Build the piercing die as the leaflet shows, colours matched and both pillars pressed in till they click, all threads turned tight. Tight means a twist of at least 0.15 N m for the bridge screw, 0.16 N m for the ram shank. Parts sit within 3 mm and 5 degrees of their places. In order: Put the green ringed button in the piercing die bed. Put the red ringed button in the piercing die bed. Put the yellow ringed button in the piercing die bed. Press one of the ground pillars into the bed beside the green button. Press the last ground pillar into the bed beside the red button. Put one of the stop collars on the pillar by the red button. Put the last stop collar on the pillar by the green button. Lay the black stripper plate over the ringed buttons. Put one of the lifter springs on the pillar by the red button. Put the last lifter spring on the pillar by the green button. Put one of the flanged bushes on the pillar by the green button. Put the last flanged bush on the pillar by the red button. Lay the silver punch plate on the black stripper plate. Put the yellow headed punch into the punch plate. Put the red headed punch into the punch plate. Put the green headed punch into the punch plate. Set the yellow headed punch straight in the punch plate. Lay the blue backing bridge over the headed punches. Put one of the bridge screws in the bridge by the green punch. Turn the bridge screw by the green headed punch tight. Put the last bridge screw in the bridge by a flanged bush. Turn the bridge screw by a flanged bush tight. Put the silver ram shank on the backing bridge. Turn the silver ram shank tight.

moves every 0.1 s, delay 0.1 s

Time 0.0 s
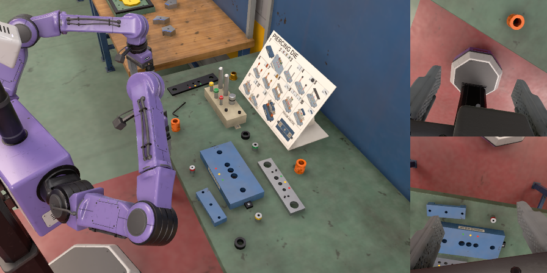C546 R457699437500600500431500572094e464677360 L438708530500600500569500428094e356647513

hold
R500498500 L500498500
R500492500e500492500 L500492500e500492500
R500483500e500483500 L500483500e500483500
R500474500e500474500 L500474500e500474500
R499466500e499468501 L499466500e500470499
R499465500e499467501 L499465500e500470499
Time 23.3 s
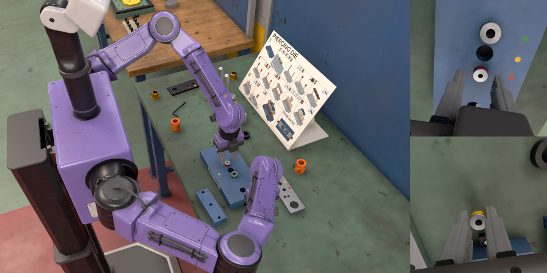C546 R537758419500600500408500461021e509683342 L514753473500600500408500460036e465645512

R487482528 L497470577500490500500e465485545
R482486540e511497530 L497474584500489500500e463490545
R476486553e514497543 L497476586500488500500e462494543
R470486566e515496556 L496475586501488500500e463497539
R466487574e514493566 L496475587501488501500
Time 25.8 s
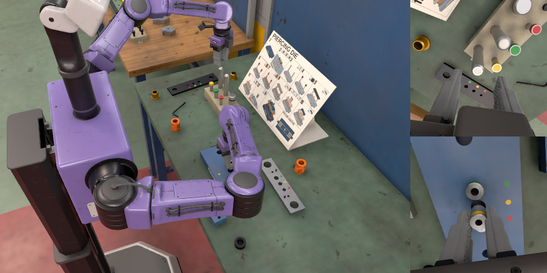C546 R517752464500600500408500461021e517681382 L512723580500600500440500420044e437649548

R500519500
R500518500
hold
R500507499
hold
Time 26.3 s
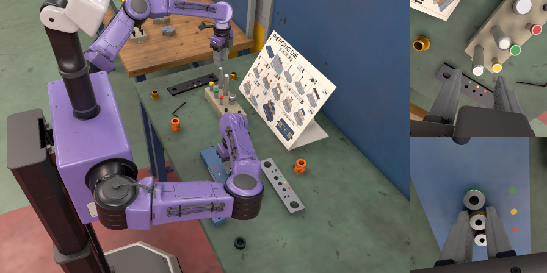C546 R517759464500600500408500461021e516684382 L512723580500600500440500420044e437649548

hold
hold
R500501500500500500517 L500508500
L500517500
L500529500
L500537500e505517505
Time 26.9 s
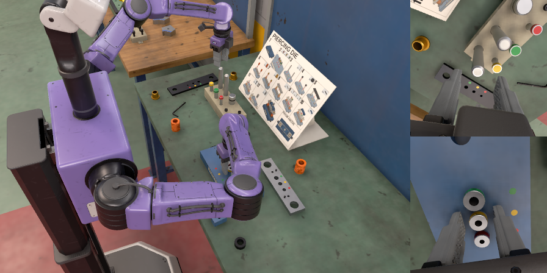C546 R517759464500600500408500461038e516684382 L512726580500600500440500420044e437650548

L500541501
L500541501
L500535501
L500527500
L500516499
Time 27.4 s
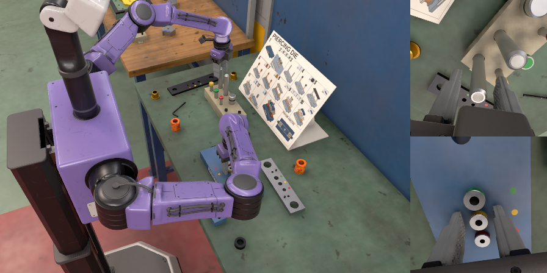C546 R517759464500600500408500461038e516684382 L512741580500600500440500420044e440657550

hold
hold
hold
L500500500
L500500500500500500460
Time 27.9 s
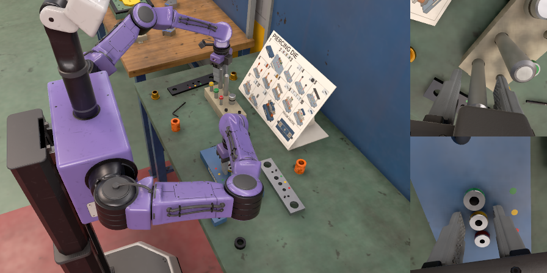C546 R517759464500600500408500461038e516684382 L512744580500600500440500420044e440658550

L500500500500500500460
L500500500500500500477
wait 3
R500491500 L500490500
R500480498 L500478500
R502462491e503479487 L500459500
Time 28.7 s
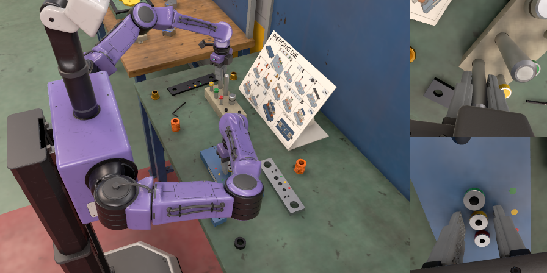C546 R517758464500600500408500461038e516684382 L512743580500600500440500420020e440658550

R505447482e503473478 L500444498
R508437470e502468467 L500437495e489475497
R511433462e500465460 L501439493
R512440460e498469461 L501452491500501500500
R511448463 L501461491
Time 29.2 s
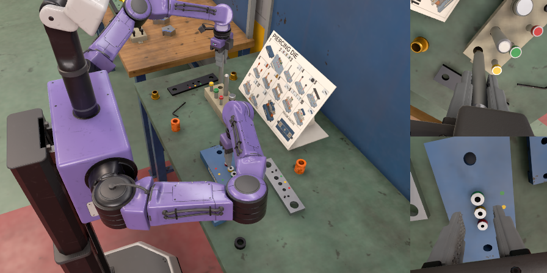C546 R519738456501600501408501461038e517674374 L512723579500600500440500420020e437650549

R509463470 L502458486500502500500
R507476476 L502450480500502500500
R505487480 L503448474500503500500
R505492480 L502455472500503500500
R506497477 L502470471500503500500
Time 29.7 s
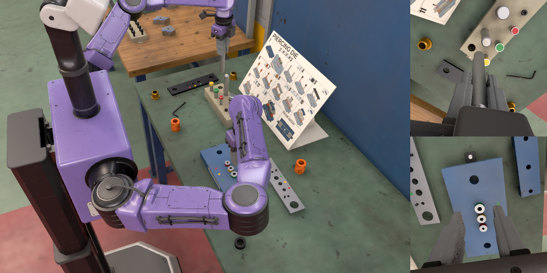C546 R523725446500600501408501461038e515666362 L513706573500600500437500422020e434642546

R508499475e495502477 L503484472500503500500
R509502472e494505474 L503494474500503500500
R510504469e493508472 L503500474500503500500
R513506456e488509461 L504504464500504500500
R517509442e482512451 L505508451500505500500
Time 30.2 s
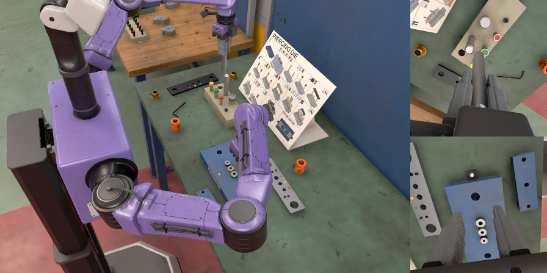C546 R526726435500600501408500461038e513667353 L514701563500600500434500425020e433637543

R521511429e475514443 L507513435500507500500
R523513422e469514441 L508515423500508500500
R524513421499500500500e465512443 L509517417500509500500
R523513424e465511451 L509519414500509500500
R519511438 L508520415499509500500
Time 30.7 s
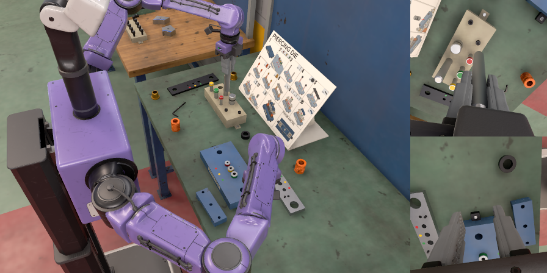C546 R534730409500600501408500461038e504672332 L517707537500600501427500431020e435633539

R514508453 L508520415499510500500e524495476
R508505472 L508520415499510500500e527498473
L509520415500510500500e530500469
L509520414500509500500
L509520414500509500500
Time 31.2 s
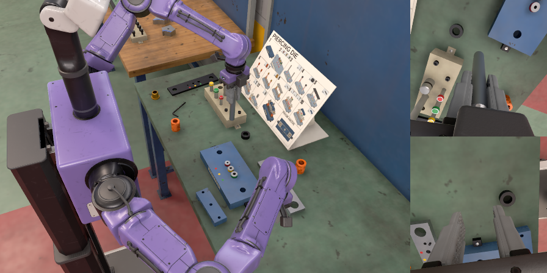C546 R538733394500600500408500461038e495675322 L520715505500600500419500441020e444631529

L509519414499509500500
L509519414499509500500
L509519414499509500500e533513454
L510520414499509500500e532517451
L509521415500510500500e531522449
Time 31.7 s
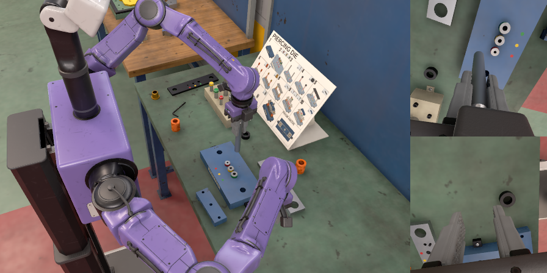C546 R538733393500600500408500461038e495675322 L523723472500600500413500451020e456632512

L509521419500509499500
L507518432500508499500
L506514449499505499500
L503508469
hold
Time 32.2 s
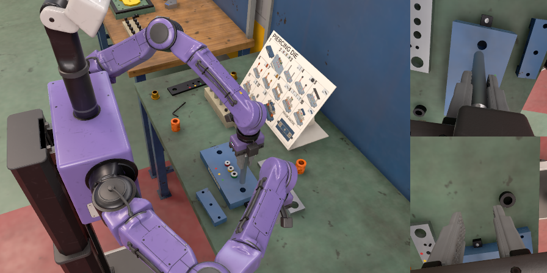C546 R538733393500600500408500461038e495674322 L526731445500600501408500460020e466640494

hold
hold
L500498500500501500500
hold
hold
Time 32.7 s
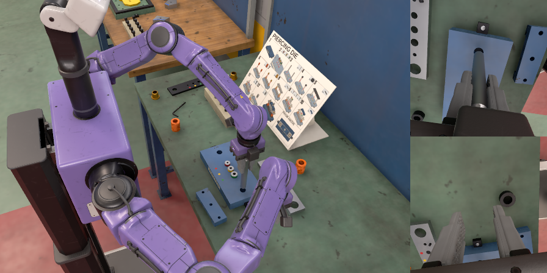C546 R538733394500600500408500461038e495674322 L526731442500600500408500461020e467642491

L500504500
L501509500
L501513500
L501514500
L500513500
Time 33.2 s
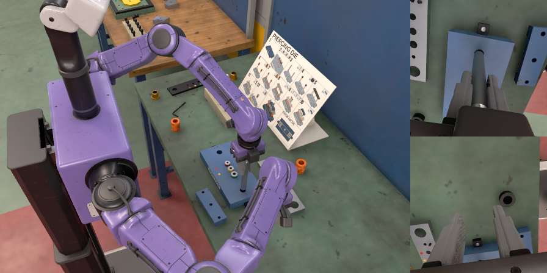C546 R538733394500600500408500461038e495674322 L526734442500600500408500462020e468643491

L499511500
L499507500
hold
hold
hold
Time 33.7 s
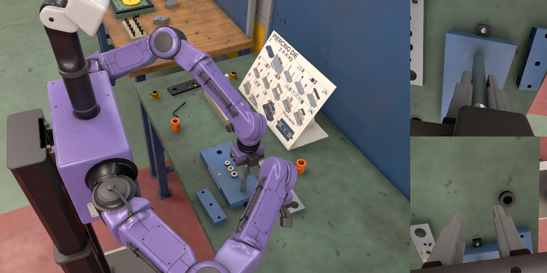C546 R538733394500600500408500461038e495674322 L526738442500600500408500462020e469645490

hold
L500504500
L500509500
L500515500
L500516500
L500516500
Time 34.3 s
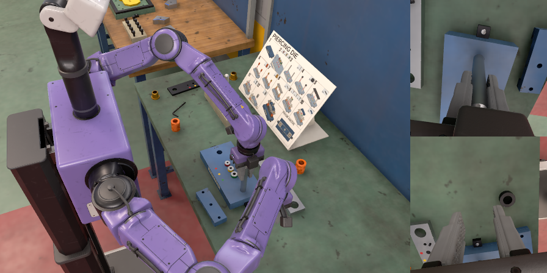C546 R538733394500600500408500461038e495674322 L526741442500600500408500462020e469646490

L500513500
L499514500
L500514500500500500500
hold
hold
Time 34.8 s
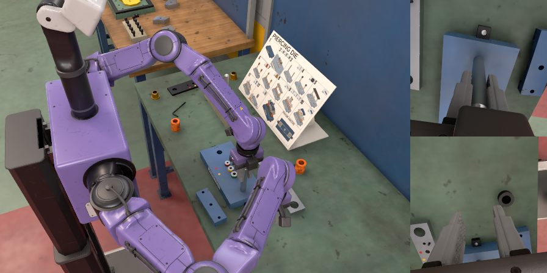C546 R537732394501600500408500461038e495674322 L526742442500600499408500461020e470648489

hold
L500509500
L500505500
L500500500
L500497500
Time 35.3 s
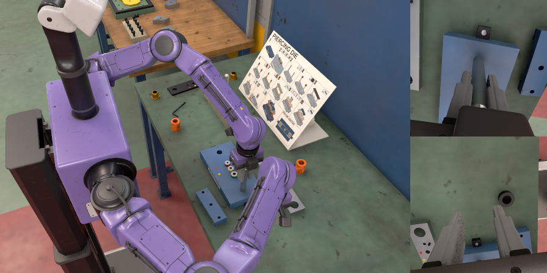C546 R538733394500600500408500461038e495675322 L526742442500600499408500461020e470648490

L500496500
hold
hold
hold
L500497500501500500517
hold
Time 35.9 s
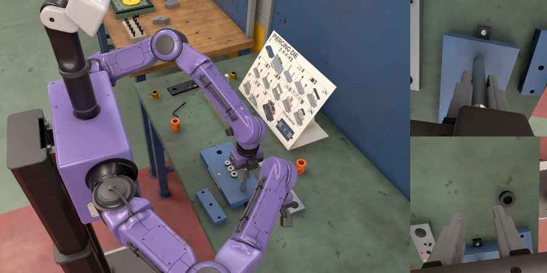C546 R538733394500600500408500461038e495675322 L526742442500600499408500461020e469647490

hold
R500500500
L500495500
L500485500e498495505
L500469501
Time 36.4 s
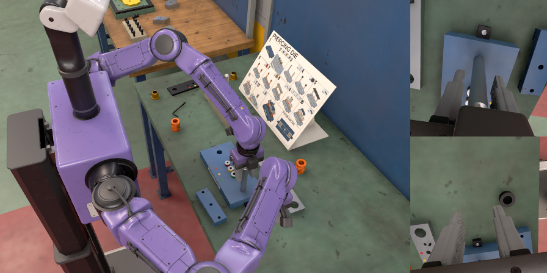C546 R538733393500600500408500461038e495674322 L526741442500600500408500461037e469646489

L499453502
L498449514500497500508
L496457535500494500500
L495472558500490500500
L494486575500487501500
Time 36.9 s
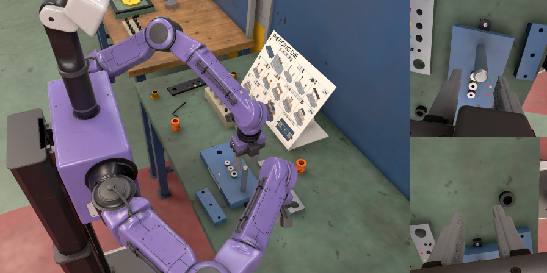C546 R538733393500600500408500461038e495674322 L526726445501600500409501459045e465639494

L493494584500485501500e478487551
L492499588500484501500
L492500588500484500500
L492501589500484500500
L492500588500484500500
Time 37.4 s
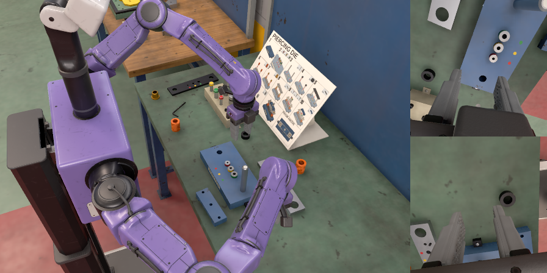C546 R538733394500600500408500461038e495674322 L524723476500600500418500443045e457633512

L492500589500484501500e475502541
L492500589501484501500e476505539
L492501589501484501500
L492501588501484500500
L492501588500484500500
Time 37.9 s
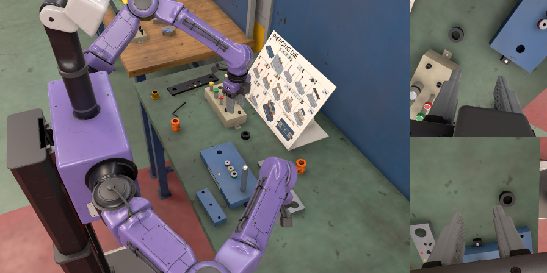C546 R538733394500600500408500461038e495674322 L522723510500600500432500427045e447633528

L492500588500484500500
L492500588500484500500e485516525
L492501588501484500500e489519523
L492501587501484500500e493521521
L493500578501486500500e497520516
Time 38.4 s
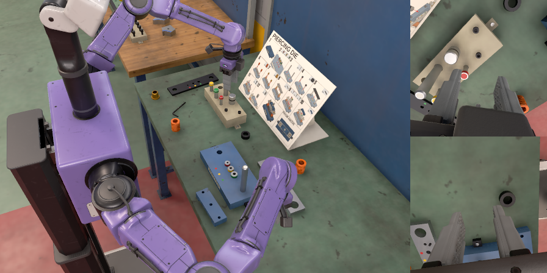C546 R538733393500600500408500461038e495675322 L519723544500600499449500414045e441638539

L494500562501489500500e500517512
L496500542501493500500
L498500523
hold
hold
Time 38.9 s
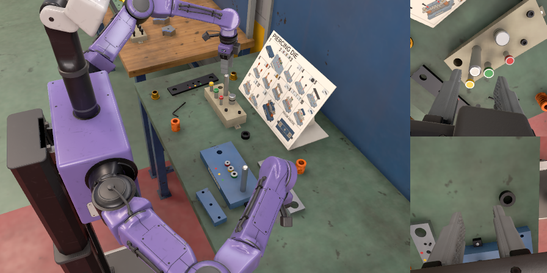C546 R538733394500600500408500461038e495674322 L517723567500600500462500408045e440645544

hold
hold
L500508500
L500517500
L500529500
L500537500
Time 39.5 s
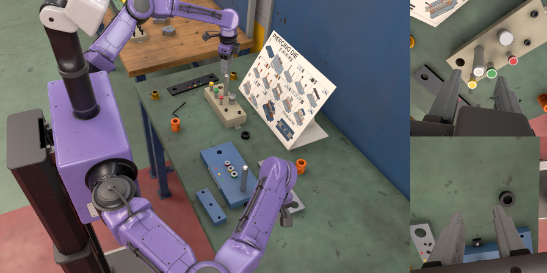C546 R538733393500600500408500461038e495674322 L517725568500600500462500407045e440645544

L500541500
L500541500
L500534500
L500526500
L500516500
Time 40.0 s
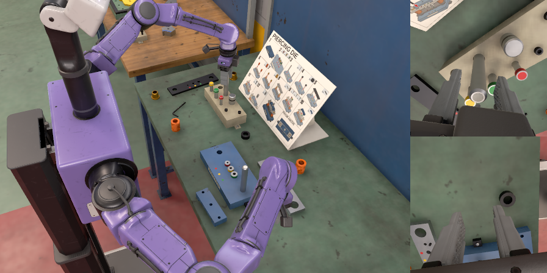C546 R538733394500600500408500461038e495674322 L518739568500600500462500408045e444651545

hold
hold
hold
L500500500500500500460
L500500500500500500460
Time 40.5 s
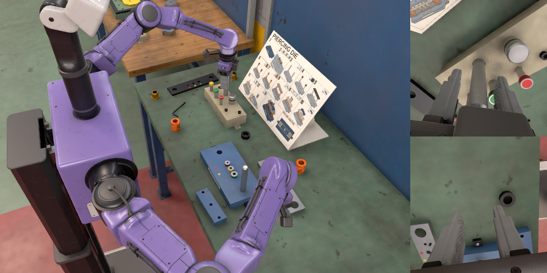C546 R538733394500600500408500461038e495674322 L518743568500600500462500408045e445653545

L500500500499500500460
L500500500500500500481
hold
hold
hold
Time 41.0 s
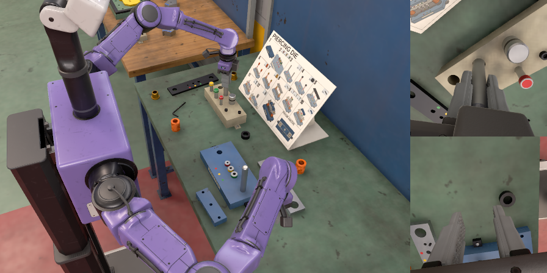C546 R538733394500600500408500461038e495674322 L518743568500600500462500408020e445653545

R496506500496500498500 L500489500
R490514501491500496500 L500477500
R479528501481500492500 L500457500
R470539501473500488522 L499444497e487477498
R463547502466500485500 L499441491
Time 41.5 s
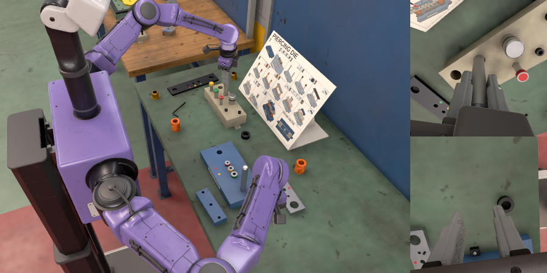C546 R535738394504599489408500461041e496675323 L518737568500600500462500408020e444650545

R462548503465500484500 L498449483
R468540503470500486500e536506559 L498462477
R476529502478500489500 L497472473
R486516500487500493500 L497479471
R492508499 L496482469
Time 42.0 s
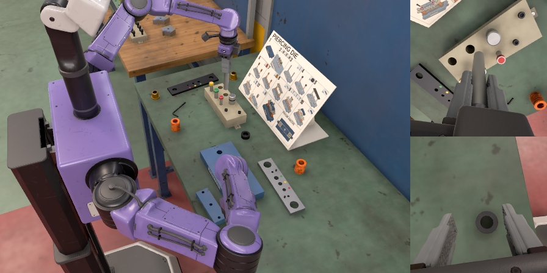C546 R523753395521585451408500461060e510676342 L517720561500600500462500408020e439641543

L496487469
L496492471
L496498471
R500500500 L496503467
L495508451e500489491
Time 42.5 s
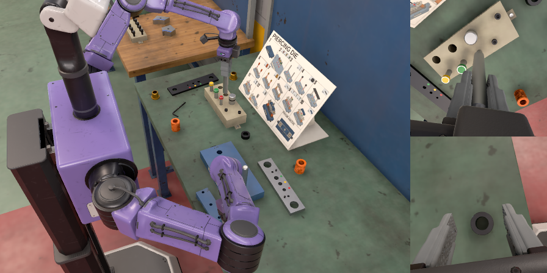C546 R521755395522582448408500461060e511677346 L516717550500600501462501408020e436635540

L493512435
L491515420
L490517414
L489518411
L489519412e519487468
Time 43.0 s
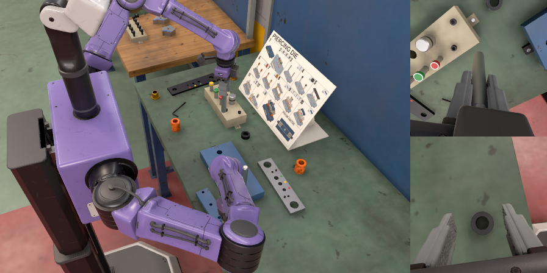C546 R521755395522583448408500461060e511677346 L513722524500600501462501408020e438630534

L489519412
L490518415
L491515428
L493512445
L496507467
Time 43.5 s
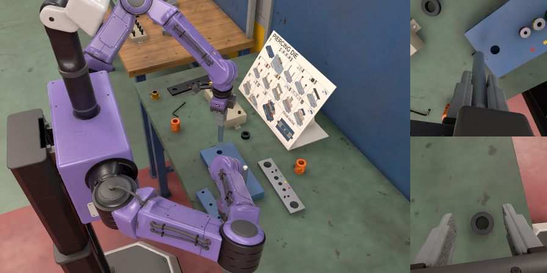C546 R521755395522583448408500461060e511677346 L509729492500600501462501408020e445625520

hold
L499500494
hold
hold
hold
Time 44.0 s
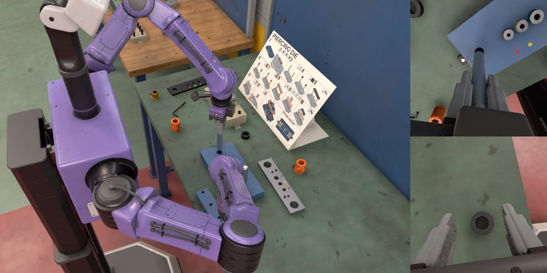C546 R521755395522583448408500461060e511677346 L508731486500600500462500408020e448625515

hold
hold
L500504501
L500509500
L500513500500500499500
L500514500
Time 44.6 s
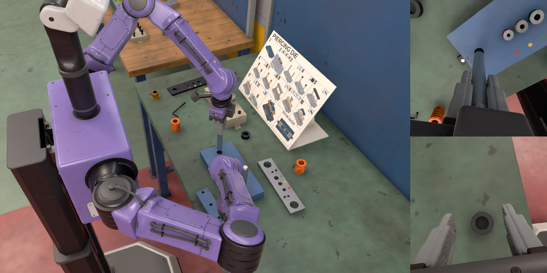C546 R521755395522583448408500461060e511677346 L508732486500600500462500408020e448625515

L500513500
L499511500
L499507500
hold
hold
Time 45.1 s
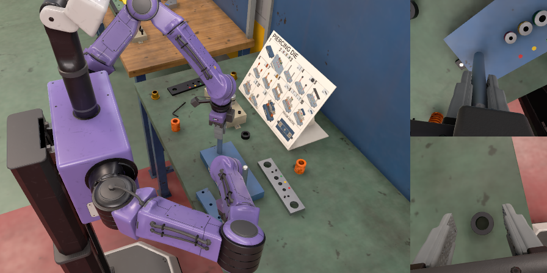C546 R521755395522583448408500461060e511677346 L508737486501600500462500408020e451627514

hold
hold
L500504500
L500510500
L500515500e508509502
L500516500e509510502
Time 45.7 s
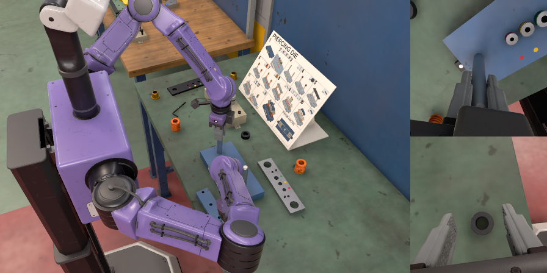C546 R521755395522583448408500461060e511677346 L508739486501600500462501408020e451628514

L500515500e508510501
L500513500e507508499
L499514500e506507498
Le506506499
L500514501499500501500
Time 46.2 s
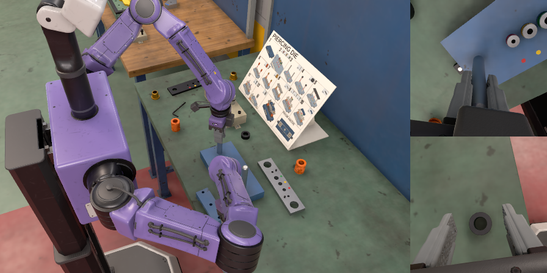C546 R521754395523583448408501461060e511677346 L508742486502600501462501408020e453630514

hold
hold
hold
hold
hold
L500508500
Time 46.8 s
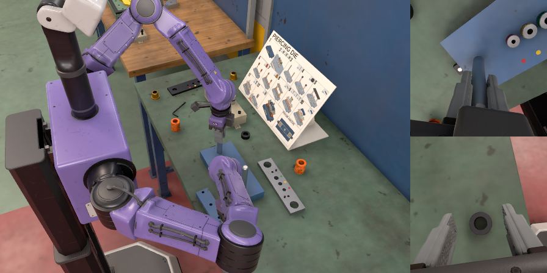C546 R521754395522583448408501461060e511677346 L508742486501600500462500408020e453630515

L500505500
L500501500
L500497500
L500496500
hold
hold
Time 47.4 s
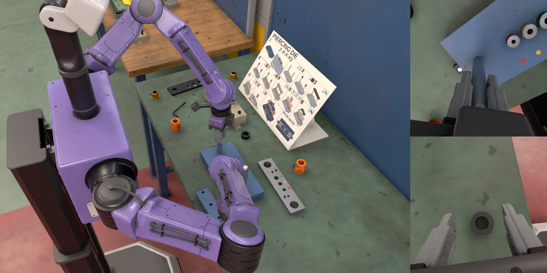C546 R521755395522583448408500461060e511677346 L508742486501600500462500408020e453630515

hold
L500497500500500501516
hold
hold
hold
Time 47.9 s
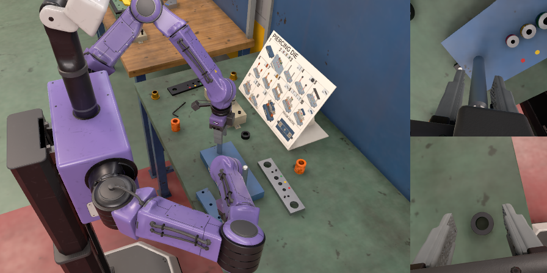C546 R521754395522583448408500461060e511676346 L508741486501600500462500408036e453629515

L499500500
L499491500
L499479500
L500461500
L501449502500500499524
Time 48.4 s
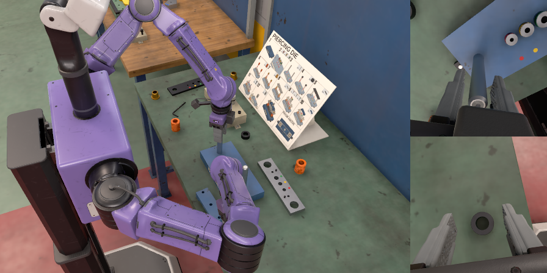C546 R521755395522583448408500461060e511676346 L508738486500600499462500408036e452628515

L507452507498500494500
L514463514496500490500
L519481520495500487500
L522494523494500486500
L522503522495500486500
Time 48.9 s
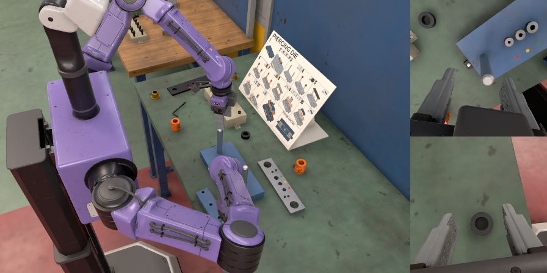C546 R521755395522583448408500461060e511676346 L512723490510599496462500407060e442623520

L520508520495500486500
L520517520495500486500e497514522
L522526522494500484500
L528542529492500481500
L534553535491500477500
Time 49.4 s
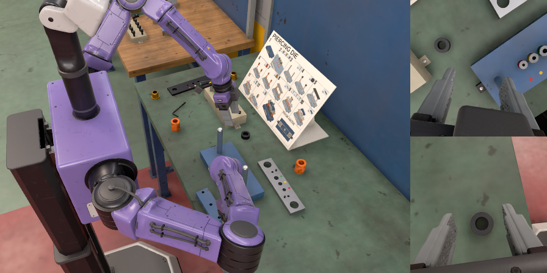C546 R521755395522583448408500461060e511677346 L520728498529595488462500408060e440627528

L536562539490500475500
L536563538490499474500
L529553532491499478500
L522540524494499483500
L513524516496500489500
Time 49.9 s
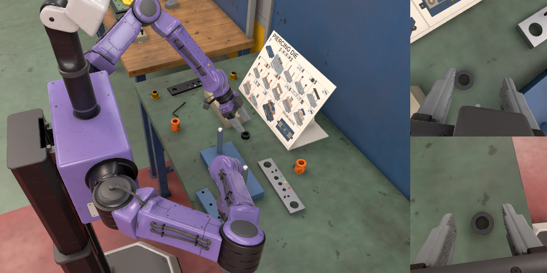C546 R521755395522583448408500461060e511677346 L534750511555580477462499407060e446644539

hold
hold
hold
hold
hold
L500507500
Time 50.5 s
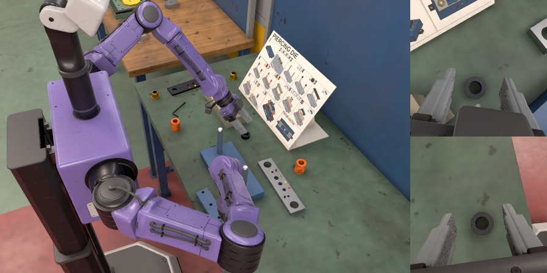C546 R521755395522583448408500461060e511677346 L536754514561575475462500407060e446653544

L500513500
L500522499
L501526500
L501525500
L500521500
